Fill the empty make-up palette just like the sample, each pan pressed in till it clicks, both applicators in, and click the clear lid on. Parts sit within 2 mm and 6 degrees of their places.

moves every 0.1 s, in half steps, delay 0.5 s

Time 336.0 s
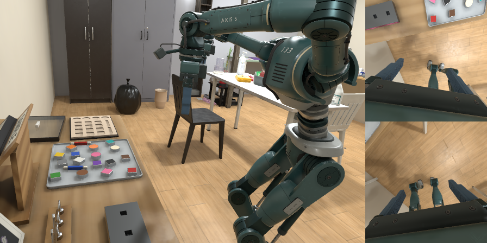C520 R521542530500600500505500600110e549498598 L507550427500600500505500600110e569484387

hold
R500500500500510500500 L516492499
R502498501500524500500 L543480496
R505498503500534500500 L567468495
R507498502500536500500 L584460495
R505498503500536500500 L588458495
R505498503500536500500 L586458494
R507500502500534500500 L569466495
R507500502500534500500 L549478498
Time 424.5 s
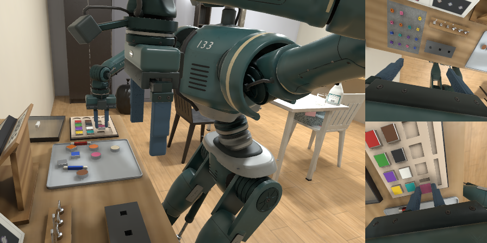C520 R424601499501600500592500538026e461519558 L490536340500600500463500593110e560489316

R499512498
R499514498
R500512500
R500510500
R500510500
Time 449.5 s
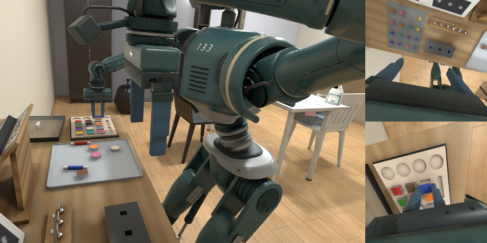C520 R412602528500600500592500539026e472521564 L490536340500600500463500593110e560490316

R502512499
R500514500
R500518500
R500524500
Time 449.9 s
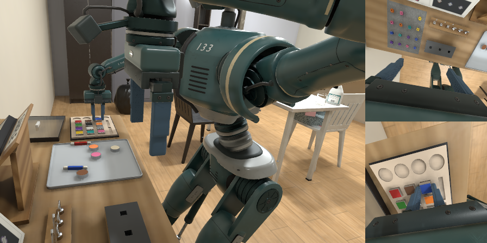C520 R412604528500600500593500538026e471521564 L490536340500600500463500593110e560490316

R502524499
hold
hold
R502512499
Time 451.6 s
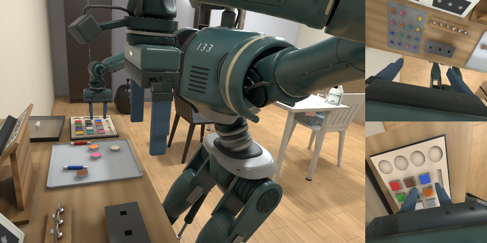C520 R414600520500600500593500538044e469520563 L490536340500600500463500593110e560490316

R528500400e433494442
R528500402e434494438
R528500402e434490430
R528500402
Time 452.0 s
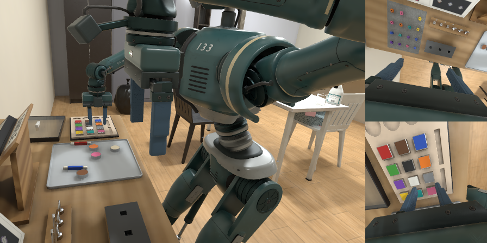C520 R420599498500600501593500538044e457518556 L490536340500600500463500593110e560489316

R526500409
R524500418499500498500
R520500432
R514502448
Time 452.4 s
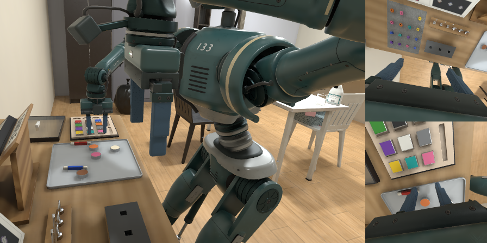C520 R426599476500600501593500538044e442517541 L490536340500600500463500593110e560490316

R509504466
R505504482
R502504491
hold
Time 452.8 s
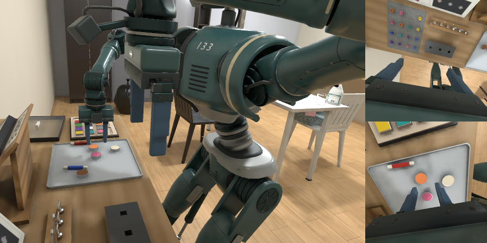C520 R432599457500600501593500538044e432517525 L490536340500600500463500593110e560490316

hold
hold
hold
R500514500
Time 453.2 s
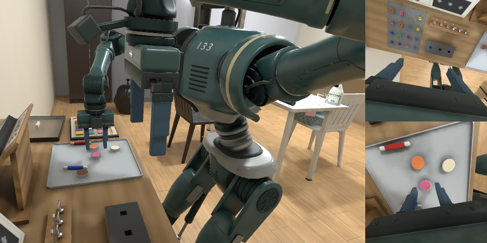C520 R434600450500600500593500538044e430518520 L490536340500600500463500593110e560490316

R498528499e496506495
R498528499
R499518498
R500512500
R500508500
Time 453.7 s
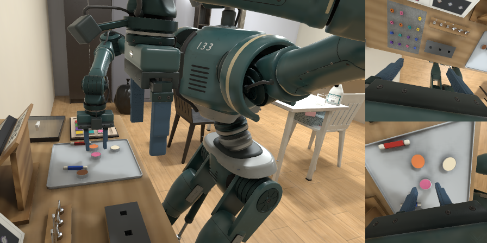C520 R434601450500600500593500538044e430519520 L490536340500600500463500593110e560490316

hold
hold
R500500500500500500479
hold
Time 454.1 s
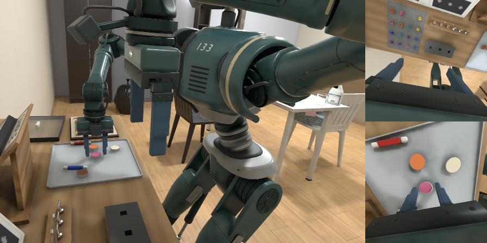C520 R434606450500600500593500538044e429521518 L490536340500600500463500593110e560490316

hold
hold
hold
hold
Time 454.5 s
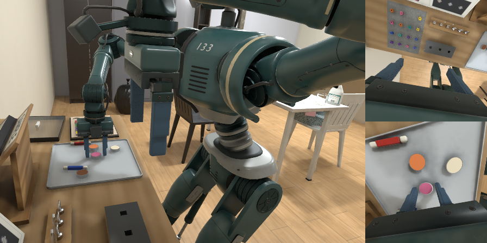C520 R434607450500600500593500538042e429521518 L490536340500600500463500593110e560490316

R500488500
R499476504
R489462520500508500500
R476456540500518500500
R463470565500524500500
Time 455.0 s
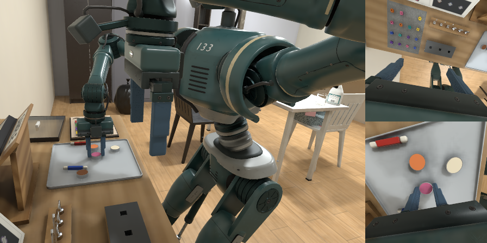C520 R434607450500600500593500538032e429521518 L490536340500600500463500593110e560490316

R450488585500528500500
R446498593500530500500
R446500593500530500500e548496567
R446500593500530500500e545496554
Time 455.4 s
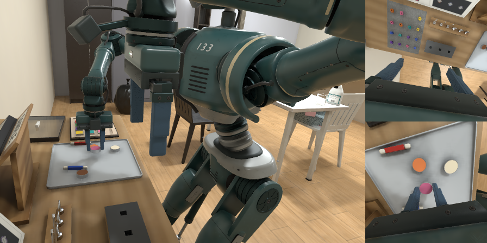C520 R431599454500600500595500532032e432517525 L490536340500600500463500593110e560490316

R446500593502528499500
R446500593502528499500
R447500592500530500500
R446502593501530502500
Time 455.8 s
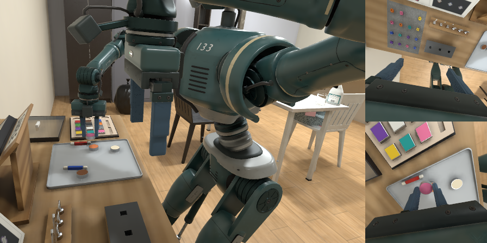C520 R420597474500600499600500510032e442517541 L490536340500600500463500593110e560490316

R446502593501530502500
R446500593502530499500
R447500590502528499500
R450502585501528502500
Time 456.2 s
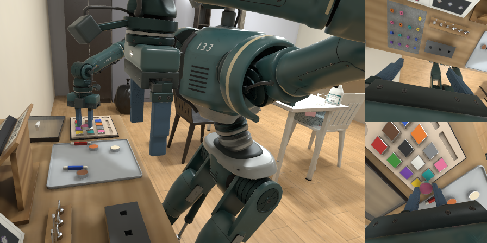C520 R408597495501600499599499487032e451518551 L490536340500600500463500593110e560490316

R454502580501530502500
R461506565500530500500
R471512550502528499500e488498493
R484514530502518501500e490498495
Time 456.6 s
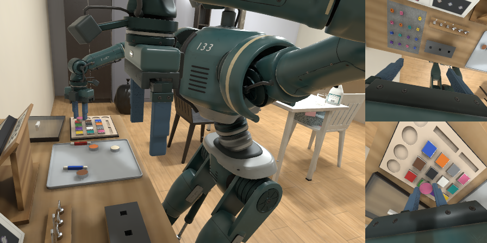C520 R396598515501600500594499465032e455519554 L490536340500600500463500593110e560490316

R491512513501510502500e495500497
R497510505e496500499
hold
hold
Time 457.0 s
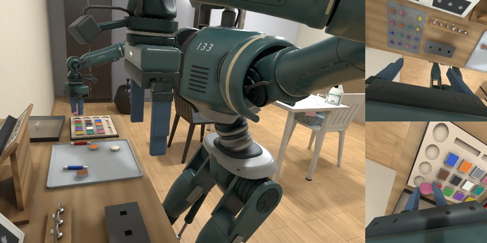C520 R388599530501600500584499445032e454519553 L490536340500600500463500593110e560490316

hold
hold
R499506498
R499512496
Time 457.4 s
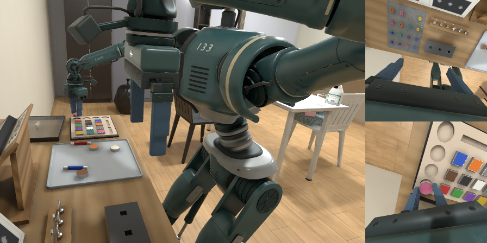C520 R386601532500600500581500442032e453519553 L490536340500600500463500593110e560490316

R499514498
R500512500
R500512500
R500510500
R500512500
R500516500
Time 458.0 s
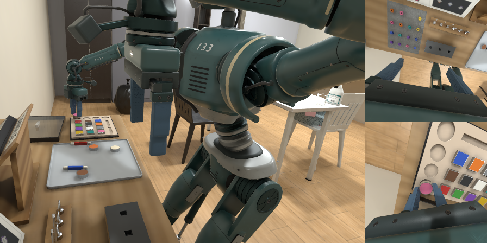C520 R386603531500600500581500442032e452519552 L490536340500600500463500593110e560490316

R500518500
R500526500
hold
hold
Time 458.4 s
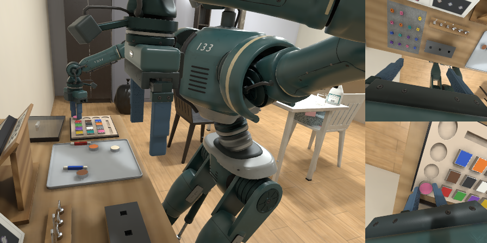C520 R386605531500600500581500442032e452520551 L490536340500600500463500593110e560490316

R502524499
hold
R502522499
R502512499
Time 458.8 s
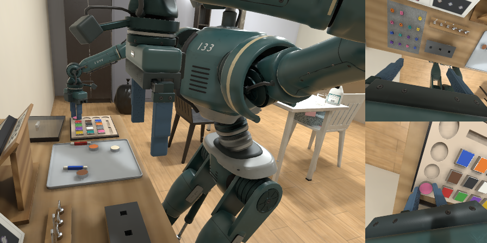C520 R386606531500600500581500442032e451520551 L491536340500600500463500593110e560490316

R502502499499500498510
R502500499499500498507
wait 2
R498498501
R498488501
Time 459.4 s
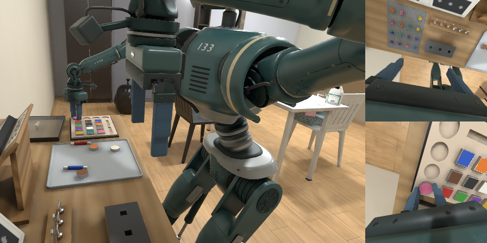C520 R386606531500600500581500442032e451520551 L490536340500600500463500593110e560490316

R503478497500500500506
R519472480
R535472461
R550480444
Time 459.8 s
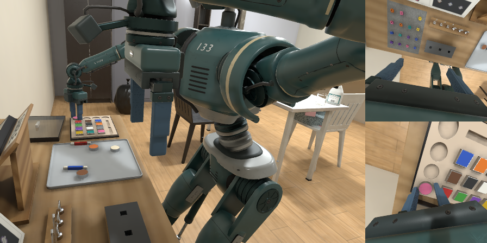C520 R386606531500600500581500442039e451520551 L490536340500600500463500593110e560490316

R562492432
R568500426
R568502426
R568500426
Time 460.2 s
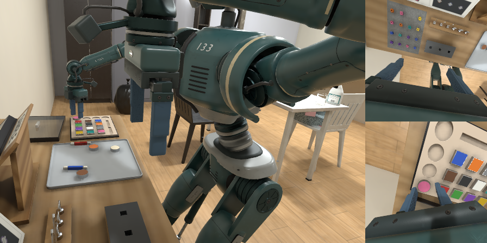C520 R389601528500600500581500442045e455519554 L490536340500600500463500593110e560490316

R568500426
R566500427e485496492
R566500427e477494486
R566500425e474496482
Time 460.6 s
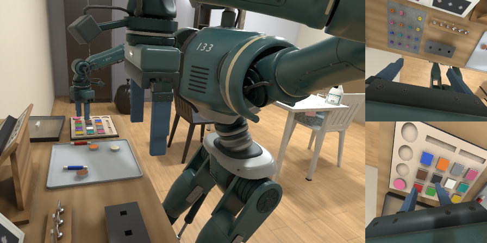C520 R403599513500600500581500442045e458519557 L490536340500600500463500593110e560490316

R568500426e468500476
R569500428e463500467
R565500429e455500459
R560500433e454500455
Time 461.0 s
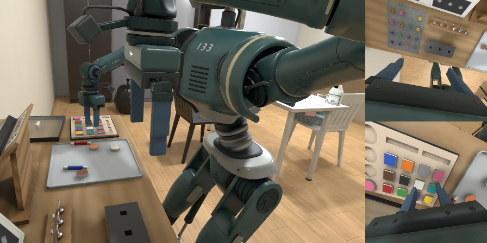C520 R417599497500600500581500442045e456519555 L490536340500600500463500593110e560490316

R554500441e457500452
R544502452
R535504463
R524504474
